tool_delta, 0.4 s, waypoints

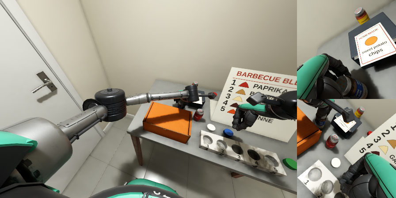R 351 358 207, -5 97 -23, 15 23 96, 0, tips 14 42 123, 21 51 126, 4 51 125, -13 51 122, -28 53 109. L 209 471 441, 0 100 7, -7 7 -99, 37, tips 15 -17 124, 21 -69 126, 4 -69 126, -12 -63 122, -28 -65 109. Base. Head 14 41. Camera 531, -1 69 72, 100 1 0

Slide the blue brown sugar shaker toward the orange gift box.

R501500500500500500500t501502500i499497499m500499500r500500500l500500500 L501499501501500500486t500499500i500500500r500499500l500499500 B500500500 E499500
